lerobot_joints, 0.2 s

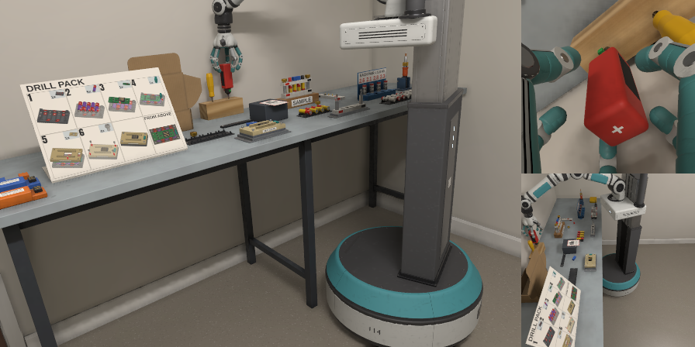R joints -3 58 59 -2 58 25, 778 35 1029, 8 -3 -100, 93 -36 8, 81, tips 0 -49 147, 46 -15 146, 28 39 147, -28 39 146, -46 -15 146. Torso joints 815. Base. Camera -376 1472 1183, 54 -77 -34, -83 -55 -8
{"j1.pos": -3.4, "j2.pos": 58.4, "j3.pos": 59.2, "j4.pos": -2.2, "j5.pos": 58.0, "j6.pos": 25.4, "grip.pos": 51, "thumb_x.pos": 0.0, "thumb_y.pos": -48.6, "thumb_z.pos": 146.9, "index_x.pos": 45.6, "index_y.pos": -14.7, "index_z.pos": 146.4, "middle_x.pos": 28.5, "middle_y.pos": 39.3, "middle_z.pos": 146.6, "ring_x.pos": -28.3, "ring_y.pos": 38.7, "ring_z.pos": 146.4, "little_x.pos": -46.2, "little_y.pos": -14.8, "little_z.pos": 146.3, "t1.pos": 814.6, "forward.pos": 0.0, "left.pos": 0.0, "turn_left.pos": 0.0}

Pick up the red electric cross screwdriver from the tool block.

{"j1.pos": -3.3, "j2.pos": 60.7, "j3.pos": 59.1, "j4.pos": -2.3, "j5.pos": 55.7, "j6.pos": 25.5, "grip.pos": 51, "thumb_x.pos": 0.0, "thumb_y.pos": -48.8, "thumb_z.pos": 146.9, "index_x.pos": 46.3, "index_y.pos": -14.8, "index_z.pos": 146.4, "middle_x.pos": 28.7, "middle_y.pos": 39.5, "middle_z.pos": 146.6, "ring_x.pos": -28.5, "ring_y.pos": 38.8, "ring_z.pos": 146.4, "little_x.pos": -46.5, "little_y.pos": -14.8, "little_z.pos": 146.3, "t1.pos": 814.6, "forward.pos": 0.0, "left.pos": 0.0, "turn_left.pos": 0.0}
